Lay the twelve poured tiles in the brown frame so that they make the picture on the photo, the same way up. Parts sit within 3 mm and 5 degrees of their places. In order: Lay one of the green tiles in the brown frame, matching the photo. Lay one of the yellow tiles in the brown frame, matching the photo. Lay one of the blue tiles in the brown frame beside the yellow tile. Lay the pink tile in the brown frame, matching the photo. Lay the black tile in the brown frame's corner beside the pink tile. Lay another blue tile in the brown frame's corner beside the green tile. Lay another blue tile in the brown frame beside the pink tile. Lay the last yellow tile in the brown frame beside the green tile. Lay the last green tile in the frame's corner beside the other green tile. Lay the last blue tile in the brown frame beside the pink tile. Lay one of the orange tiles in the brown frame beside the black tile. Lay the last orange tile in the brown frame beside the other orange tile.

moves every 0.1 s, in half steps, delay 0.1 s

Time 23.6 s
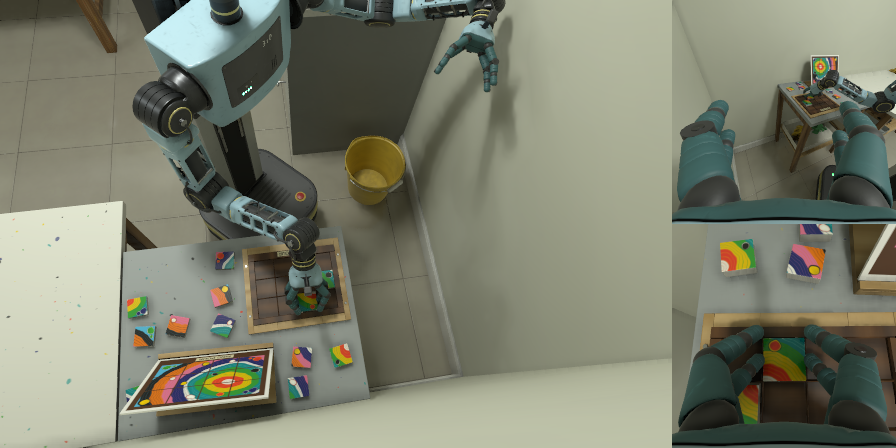C568 R497784303509580441401500484041t519472631i519529631m481531631r481470631e428758372 L590705431470523408405491529112t519566631i519434631m481434631r481566631e542725506

Rm500506500r500494500
R497500500499500498500m500508500r500491500
Rt500496500m500510500r500490500
Rm500510500r500490500
Rm500509500
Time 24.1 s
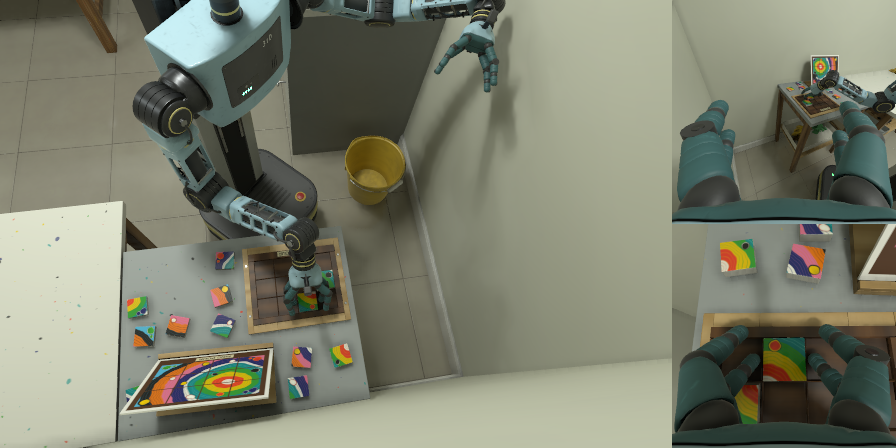C568 R497784303510580440401500484074t519455631i519545631m481538631r481462631e427758372 L590705431470523408405491529112t519566631i519434631m481434631r481566631e542725506

Rm500505500
Rr500498500
hold
R497498500r500499500
R497494500
R497488500
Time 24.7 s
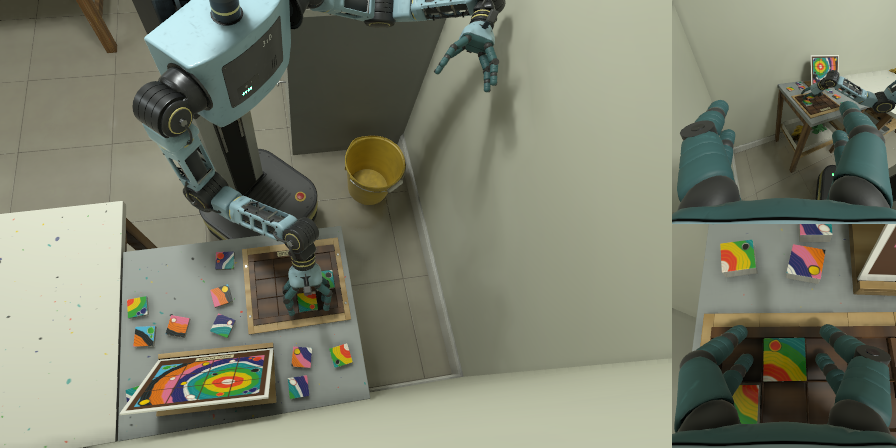C568 R497783303510580440401500484075t519454631i519545631m481545631r481455631e427758372 L590705431470523408405491529112t519566631i519434631m481434631r481566631e542725506

R499476498
R499464496
R499456477502502499500
R500456452500504500500e526486459
R502470416500508500500
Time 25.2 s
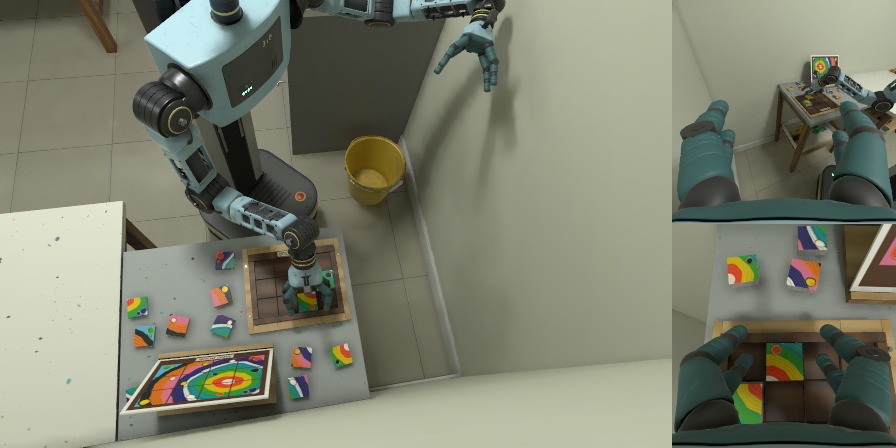C568 R497777301510580440401501485075t519454631i519545631m481545631r481455631e429758371 L590705431470523408405491529112t519566631i519434631m481434631r481566631e542725506

R502484387500512500500
R500494362500514500500
R498498348500514500500
R495498342500514500500
R491498343499516498500
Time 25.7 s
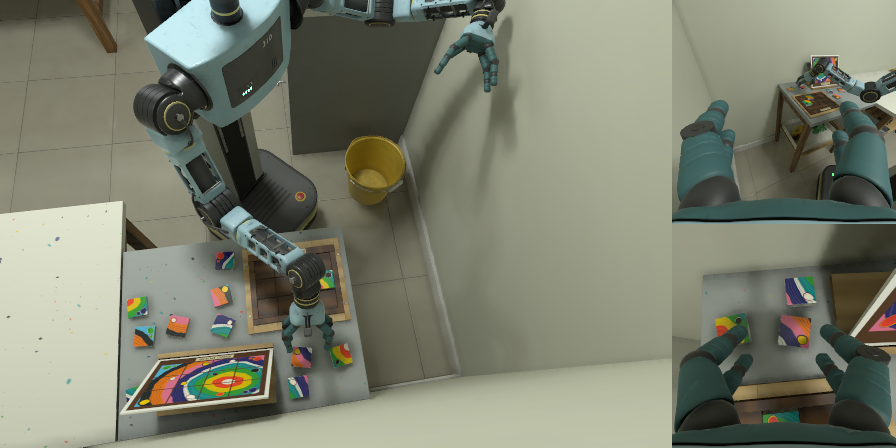C568 R498775275503580440400499493075t519454631i519545631m481546631r481455631e438751357 L590705431470523408405491529112t519566631i519434631m481434631r481566631e542725506

R484506360499514498500
R475514383499512498500
R468524424499508498500
R467528462499506498500
R474524488
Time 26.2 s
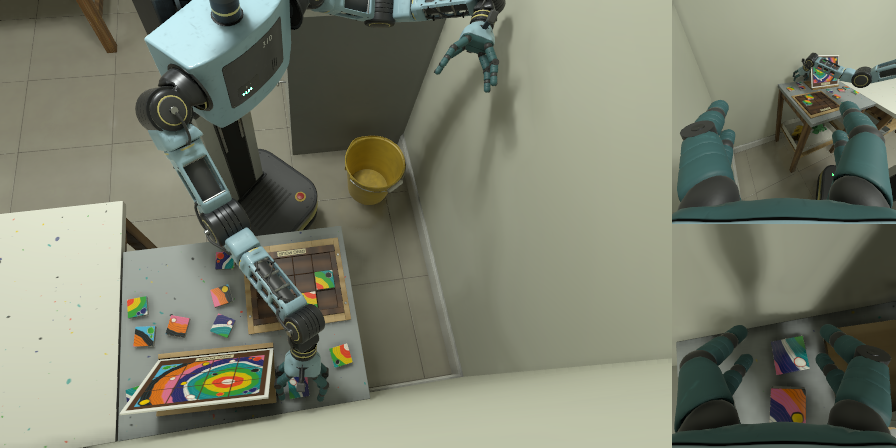C568 R494778249498581441400500503075t519454631i519545631m481546631r481455631e447736342 L590705431470523408405491529112t519566631i519434631m481434631r481566631e542725506

hold
R493504501
hold
hold
R500510503t500507500i500494500m500495500r500506500
R501522502t500513500i500488500m500489500r500512500
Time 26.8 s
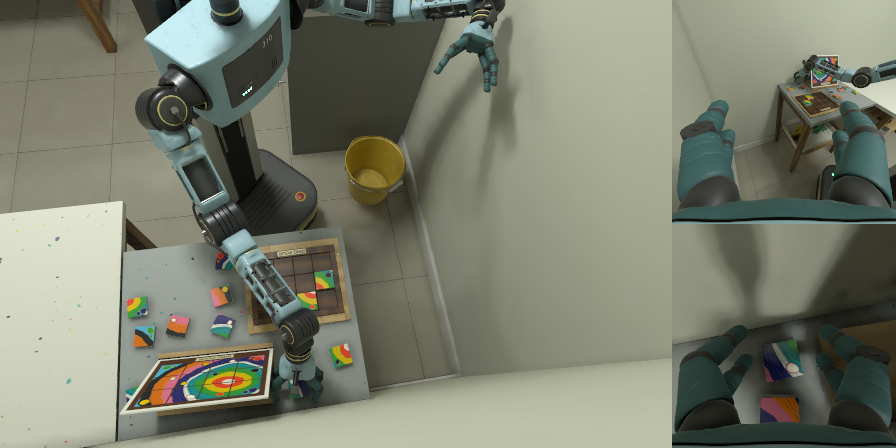C568 R492780248498580440400500504075t519454631i519545631m481546631r481455631e445736341 L590705431470523408405491529112t519566631i519434631m481434631r481566631e542725506

R501528502t500512500i500488500m500489500r500512500
R501526502t500511500i500488500m500489500r500512500
R500520503t500505500i500495500m500495500r500505500
R498514501t500504500i500495500m500495500r500501500
Rm500496499r500503499
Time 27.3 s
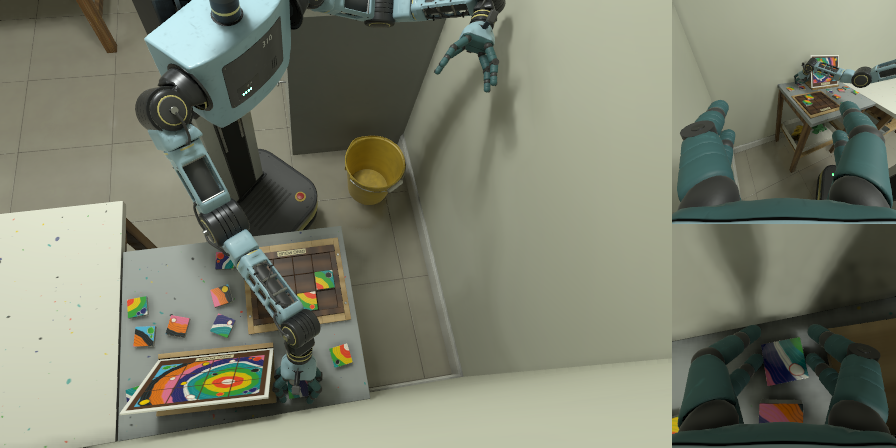C568 R492785248498580440400500504046t519470631i519532631m481533632r481468631e446736341 L590705431470523408405491529112t519566631i519434631m481434631r481566631e542725506

R496504501t500507499i500489498m500488498r500512498
Rt500512497i500481495m500479495r500521495
R498504501t500511497i500482495m500479495r500522495
Rt500495501i500507501m500497500r500502500
R498502501i500513503m500497500
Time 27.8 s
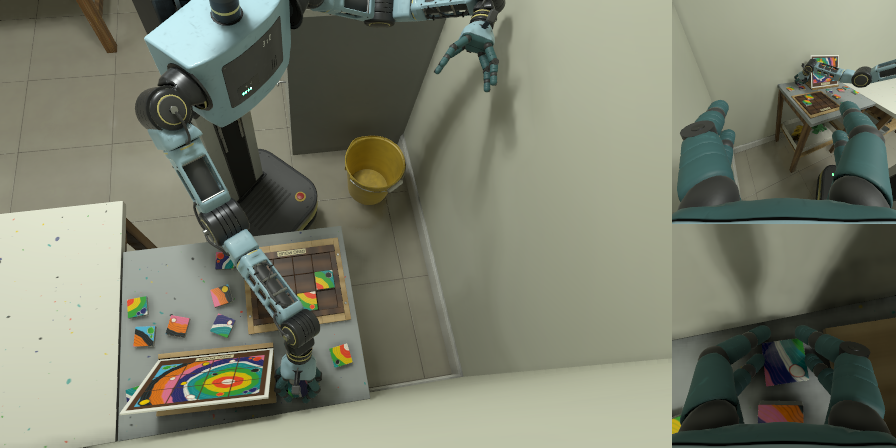C568 R492786248498580440400500504020t519481629i519516628m481531631r481470631e446736341 L590705431470523408405491529112t519566631i519434631m481434631r481566631e542725506

R497488500m500496500
R500472503m500495500r500503500e493500498
R519452518497496500500r500504500
R540442542494488500500m500494500r500505500
R554446575493468501500
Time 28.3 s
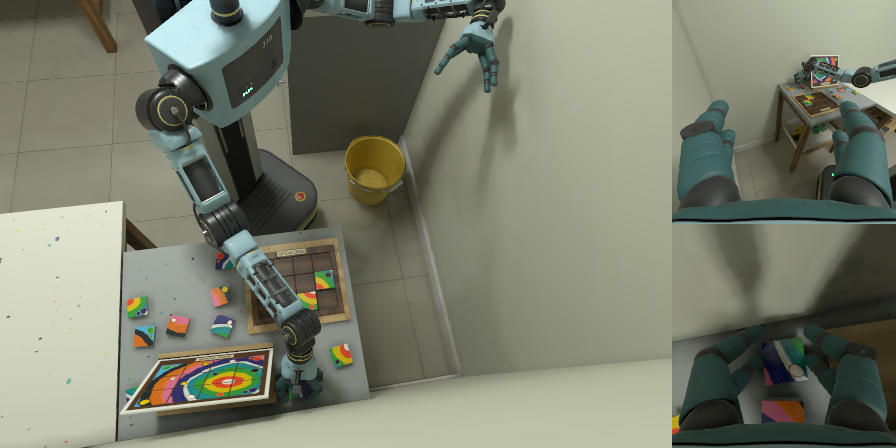C568 R493782249498580440400500503041t519472631i519528631m481532631r481468631e446736342 L590705431470523408405491529112t519566631i519434631m481434631r481566631e542725506

R556458597494448502500m500493499r500506499
R531476603494430502500r500507499e430564545
R503490595495418504500
R477498581495414504500m500493498r500508498
R467500569495412504500m500492498
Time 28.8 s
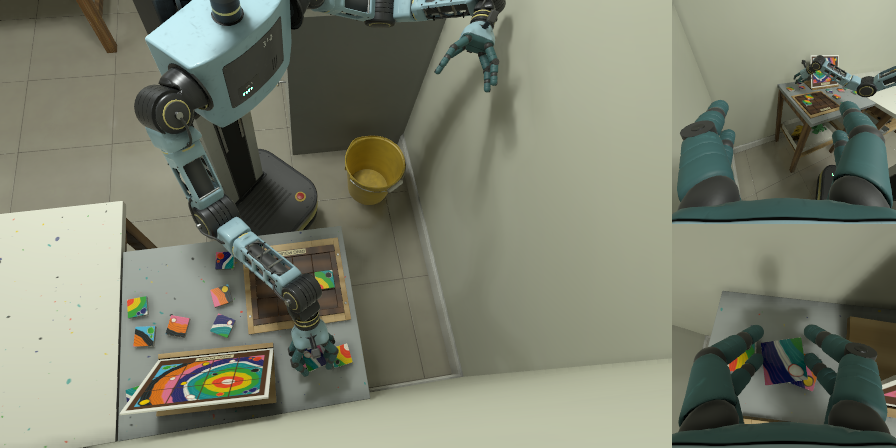C568 R502774269523577441408497460041t519471631i519529631m481531632r481468632e431750352 L590705431470523408405491529112t519566631i519434631m481434631r481566631e542725506

R463500558497412503500r500509498
R464498550496412501500
R462498544496412501500r500510498e401480478
R460498540496412501500m500491498e413472473
R461498537496412501500r500511498
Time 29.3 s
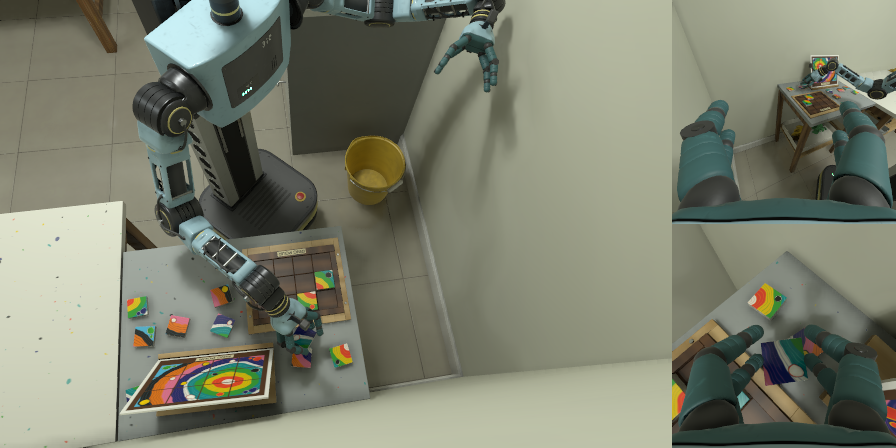C568 R497774281551576461445494417041t519471631i519529631m481531631r481468631e412751351 L590704431470523408405491529112t519566631i519434631m481434631r481566631e542725506

R462498536496412501500m500490498
R464498532496412501500
R464498532496414501500r500512498
R465496530497414500500m500489498
R467496532496414498500
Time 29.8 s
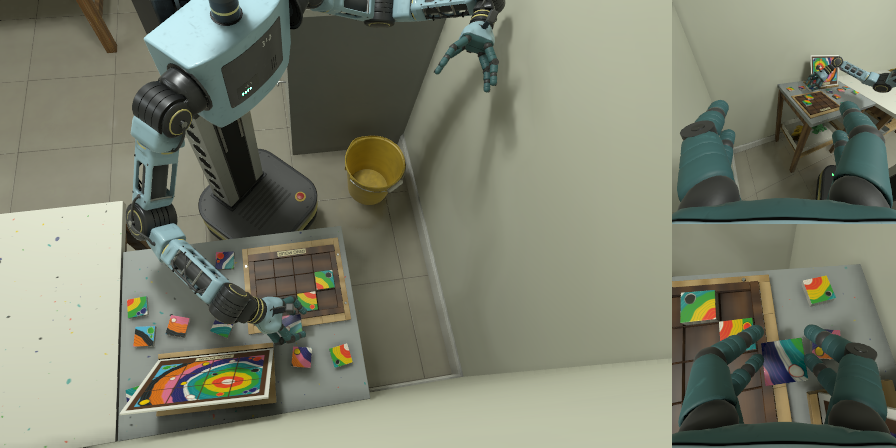C568 R489775290564577496507490401041t519471631i519529631m481531631r481469631e401744345 L590704431470523408405491529112t519566631i519434631m481434631r481566631e542725506

R469498532496412498500m500488498r500513498
R472498532496412498500
R474498531496412498500
R479496531497412497500m500487498r500514498
R487496530497414497500
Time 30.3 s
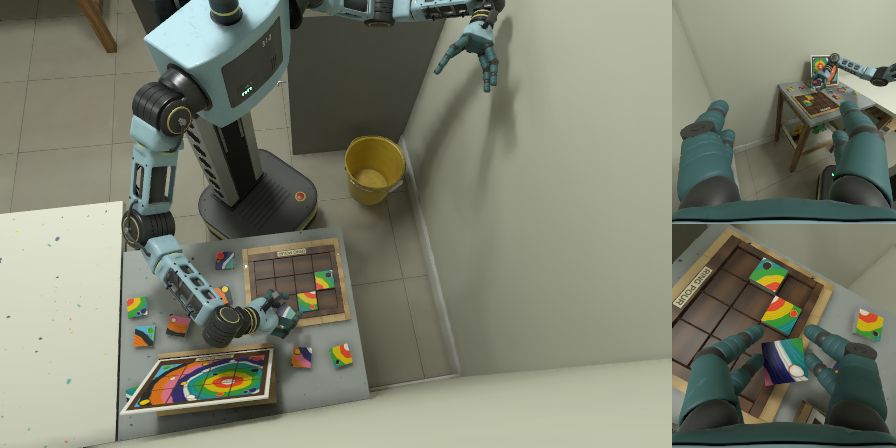C568 R483775298555577533565487425041t519471631i519529631m481531631r481469631e403738337 L590704431470523408405491529112t519566631i519434631m481434631r481566631e542725506

R495498531496414495500m500486498
R502500527496418495500r500515497
R507506523497422497500e576468471
R507514518499436498500m500485497e571470478
R506522510499450498500e562476486
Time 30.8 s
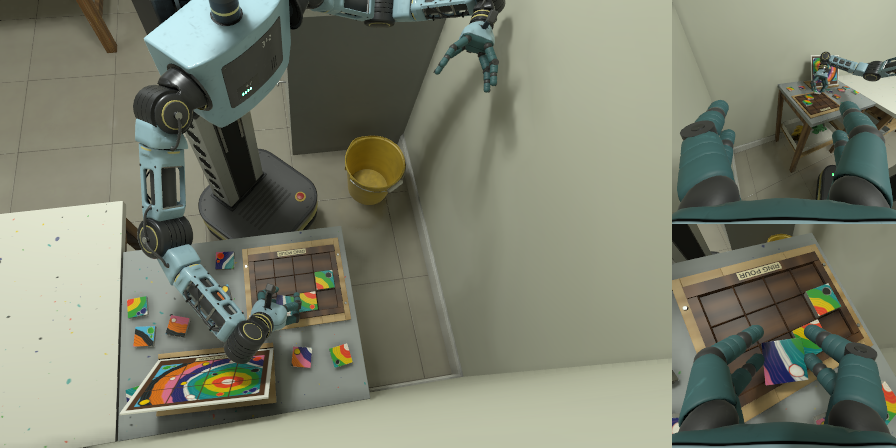C568 R482775305524577559597483482041t519471631i519529631m481531631r481469632e419731329 L590705431470523408405491529112t519566631i519434631m481434631r481566631e542725506

R504518507499470498500r500516496
R501510504m500484497
hold
Rr500516496
Rm500483496r500517496
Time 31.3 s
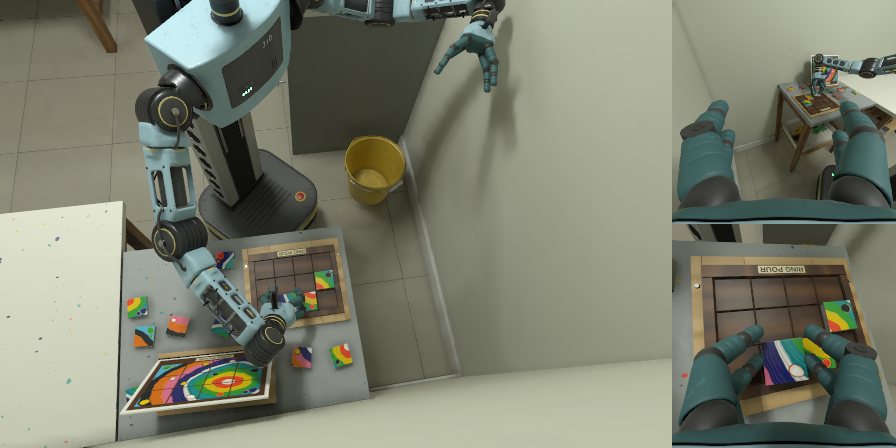C568 R483778306514577563598482500041t519471631i519529631m481531632r481470631e424729329 L590704431470523408405491529112t519566631i519434631m481434631r481566631e542725506

R498500501
R497504503498496501500
R494510502497494503500m500482496
R496516501497494503500r500518496
R497518503
R498514501m500481495r500518495
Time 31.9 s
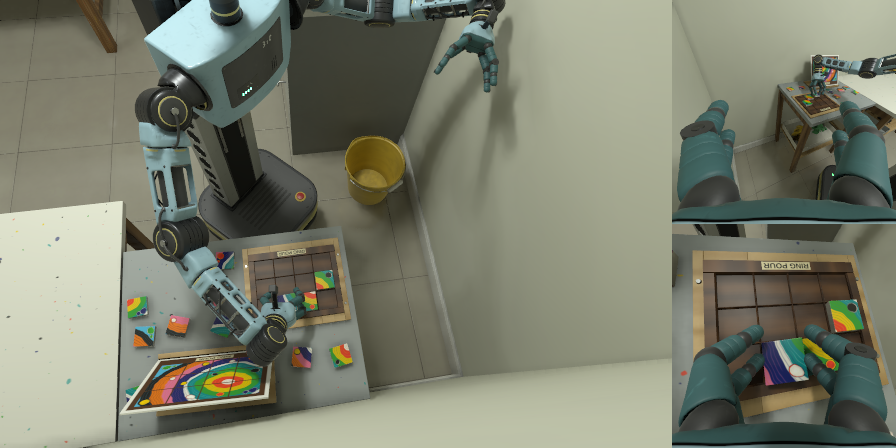C568 R483781306511578562599483503041t519471631i519529631m481531631r481470631e426729329 L590704431470523408405491529112t519566631i519434631m481434631r481566631e542725506

hold
hold
Rm500480495r500519495
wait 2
Rm500480495r500520495
R497498503
Rm500479494
Rr500521494
hold
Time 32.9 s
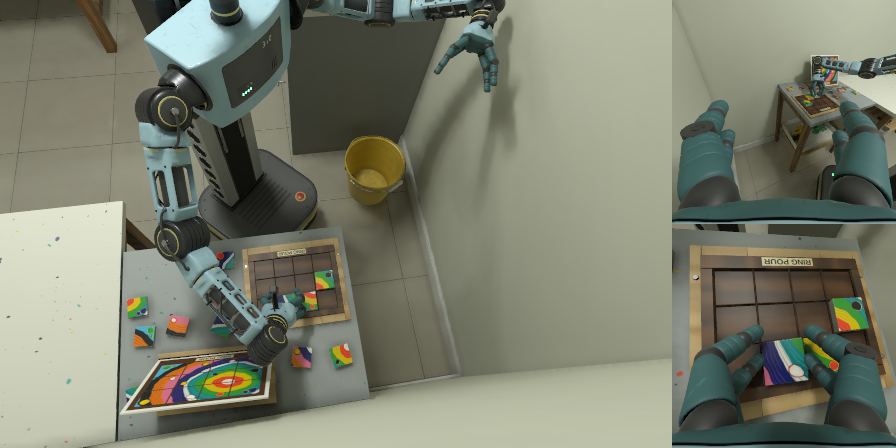C568 R482782306511578562599483503041t519471631i519529631m481531631r481469631e426729329 L590704431470523408405491529112t519566631i519434631m481434631r481566631e542725506

Rm500479494
Rm500478494
Rr500522494
R500498503t500487500i500513500m500491497r500509497
Rt500483500i500517500m500497499r500503499
Rm500500499r500500499
R498498501m500503500r500498500
Rm500505500r500496500
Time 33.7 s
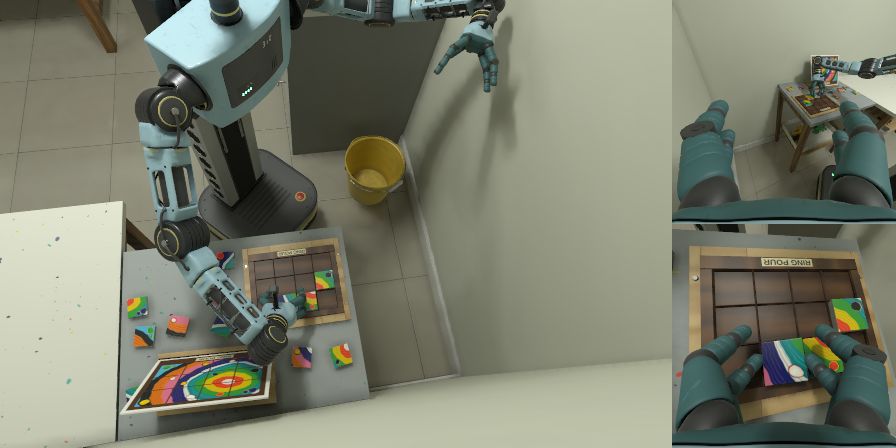C568 R483782306511578562599483503072t519456631i519543631m481532631r481468631e426730329 L590704431470523408405491529112t519566631i519434631m481434631r481566631e542725506

Rm500507500r500494500
Rm500510500r500490500
Rm500510500r500490500
hold
hold
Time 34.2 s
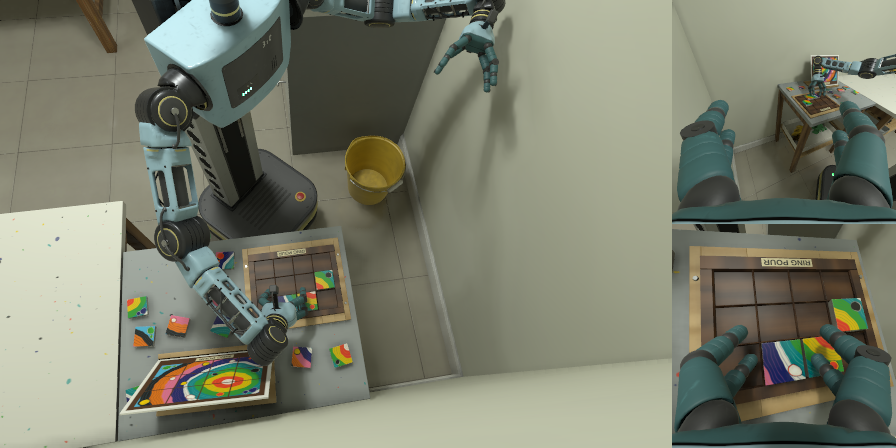C568 R483782306511578562599483503075t519455631i519545631m481541631r481459631e426729329 L590704431470523408405491529112t519566631i519434631m481434631r481566631e542725506

R497490503r500498500
R497472503
R499460496497506500500e485484489
R505456485493520501500r500499500e477480486
R512466471488538505500
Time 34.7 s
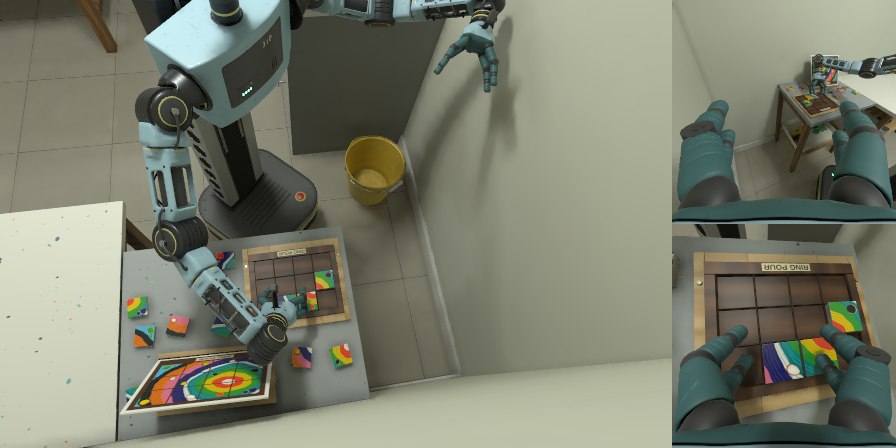C568 R483778306511578561599484502075t519455631i519545631m481545631r481455631e424729328 L590704431470523408405491529112t519566631i519434631m481434631r481566631e542725506

R517480459484554509500
R522492446481566511500
R525498441479572516500
R529500435480576517500
R530500434480578520500
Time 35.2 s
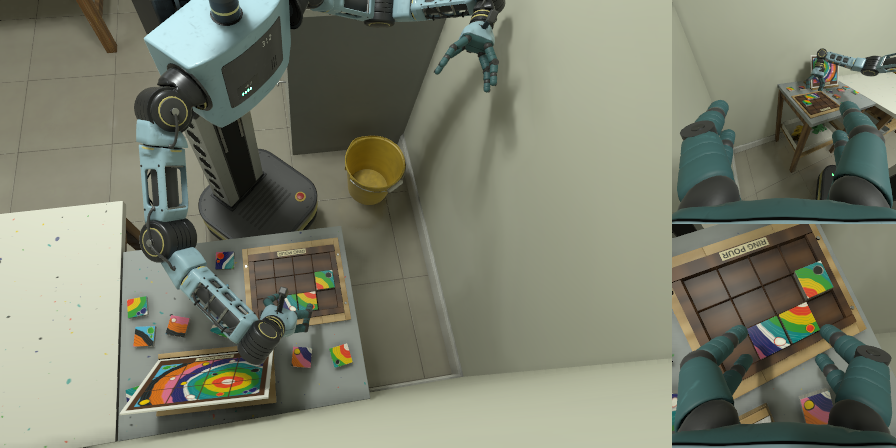C568 R488775295527587541592490462075t519455631i519545631m481545631r481455631e419726327 L590704431470523408405491529112t519566631i519434631m481434631r481566631e542725506

R530502431483578523500
R530502431484578524500
R530506431487574525500
R529514433491570523500
R524524439494560521500
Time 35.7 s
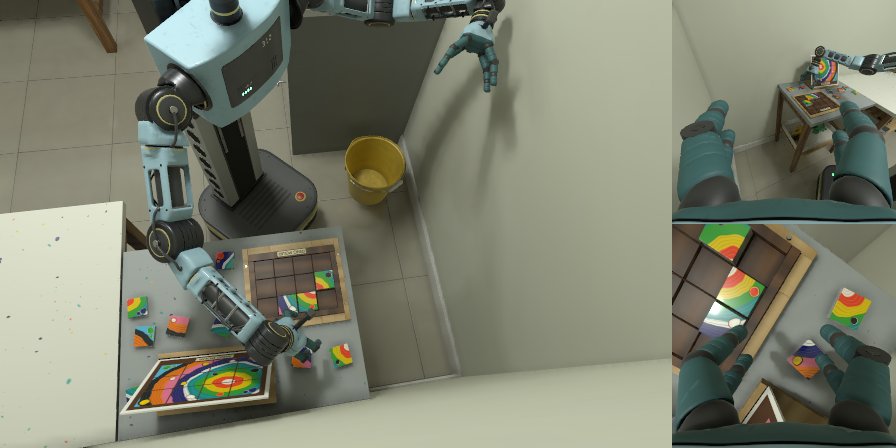C568 R494775281528594518562496422075t519455631i519545631m481545631r481455631e425725326 L590704431470523408405491529112t519566631i519434631m481434631r481566631e542725506

R519532452496548520500
R511528470496532514500
R504516486497518508500
R499506496
hold
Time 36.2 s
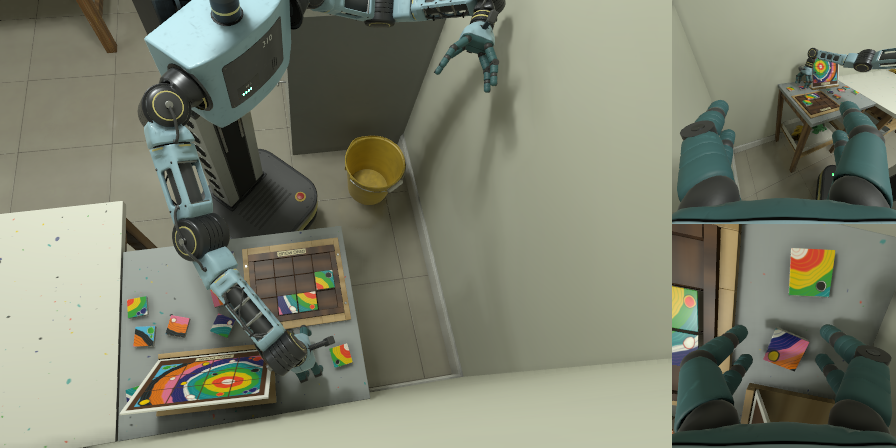C568 R498781271520598507533500406075t519455631i519545631m481545631r481455631e439719327 L590705431470523408405491529112t519566631i519434631m481434631r481566631e542725506

hold
hold
R501512502500502500500t500512500i500487500m500487500r500512500
R503524500
R503530500t500512500i500488500m500488500r500512500
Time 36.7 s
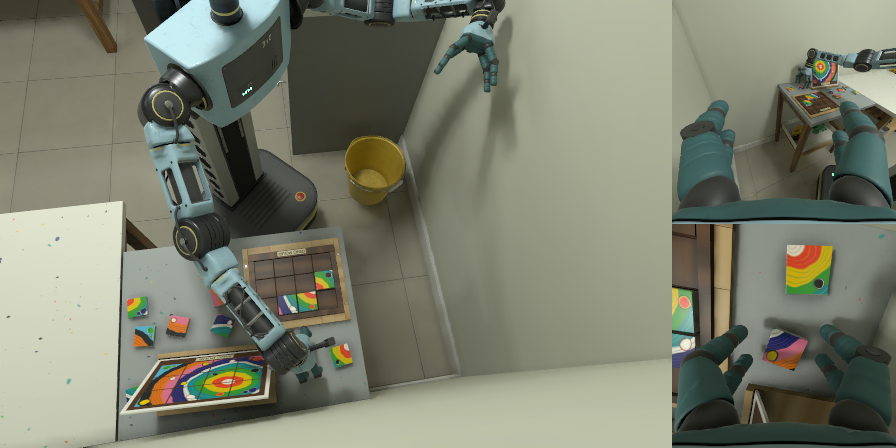C568 R498782271519598507532500405071t519457631i519544631m481543631r481456631e439719327 L590704431470523408405491529112t519566631i519434631m481434631r481566631e542725506

R500528503500502500500t500503500i500495500m500495500r500505500
R500520503t500514498i500479496m500479496r500521496
R497514503t500504499i500494499m500494499r500506499
Rt500505499i500494499m500491499r500510499
R496510501t500497501i500506501m500497500r500504500
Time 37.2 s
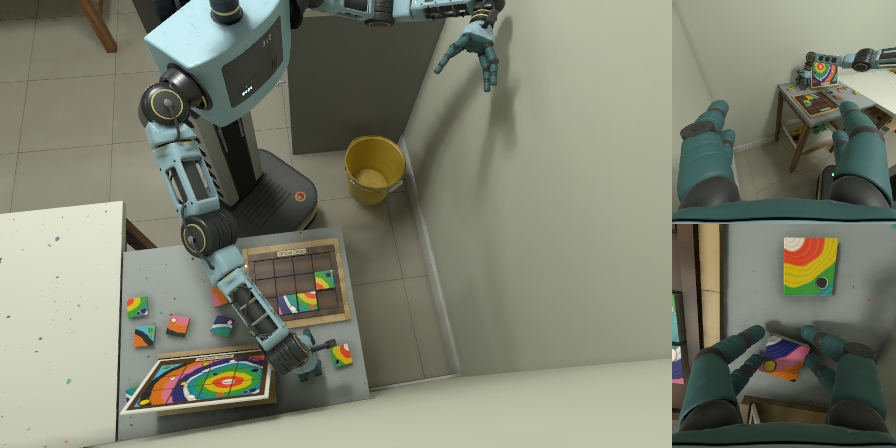C568 R498786271520598506531500405034t519474630i519523629m481532631r481467631e444718328 L590704431470523408405491529112t519566631i519434631m481434631r481566631e542725506

Rr500505500
Ri500504501m500495500r500506500
Ri500502501r500508500
R497500503m500494500r500509500
R497488503m500493500r500510500
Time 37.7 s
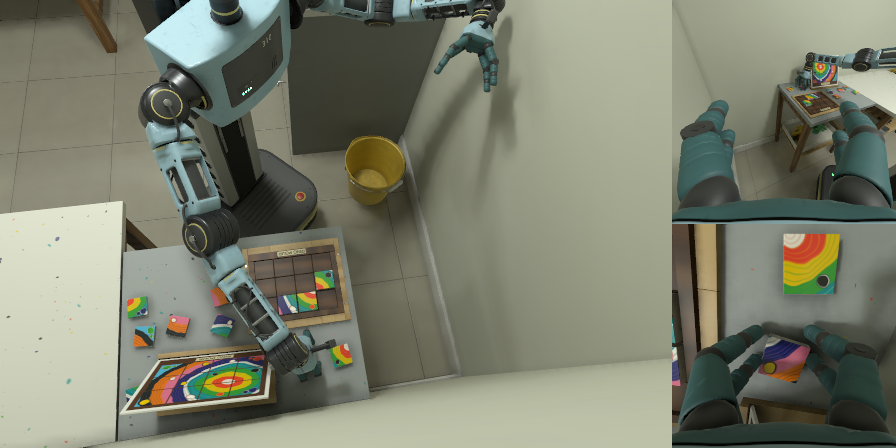C568 R498787271519598506531500405042t519471631i519529631m481533631r481467631e444718328 L590704431470523408405491529112t519566631i519434631m481434631r481566631e542725506

R498472504499502498500
R494454518500512497500m500491500r500510499
R486442539502528499500r500510498
R477446568500548500500m500489499r500511498
R472456590500564500500
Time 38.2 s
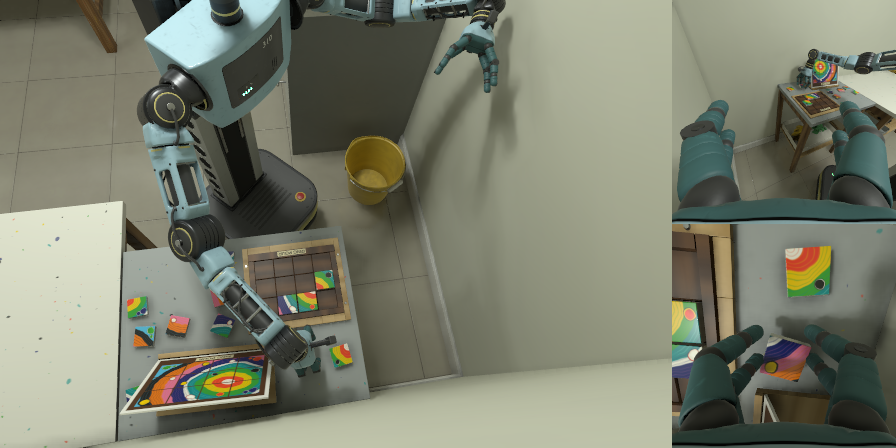C568 R497779275521598503517500402042t519471631i519529631m481533632r481469632e430725327 L590704431470523408405491529112t519566631i519434631m481434631r481566631e542725506

R468474610502576499500m500488498r500511498
R466488617502582499500m500487498
R463496622503586500500m500486497r500512497
R463498622503588500500m500485497
R462498624503590500500m500485496r500513497
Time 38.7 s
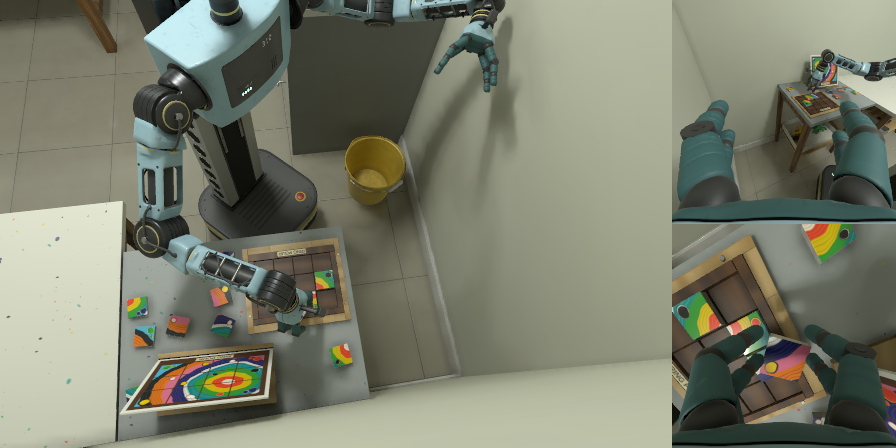C568 R490776299519598490459499409042t519471631i519529631m481533632r481468632e410735333 L590704431470523408405491529112t519566631i519434631m481434631r481566631e542725506

R460500622502588499500m500485496
R461506614502582499500m500484496r500514497
R465512600503572500500r500515497
R472522577503556500500m500484496r500516497
R480528557503540500500m500483496r500516496
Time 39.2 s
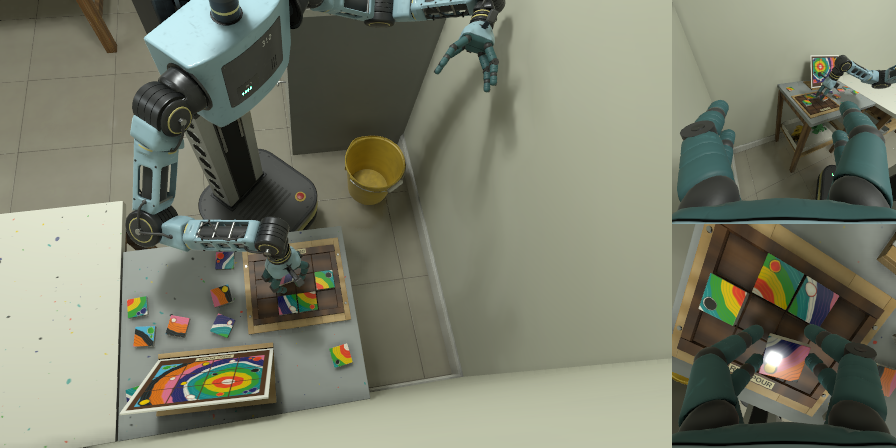C568 R483777322512598482416500445042t519471631i519529631m481532631r481468631e403743343 L590704431470523408405491529112t519566631i519434631m481434631r481566631e542725506

R488524535503524500500r500517496
Rm500482496
Rr500518496
hold
Rm500481496r500519496
R497502500m500481495r500520495
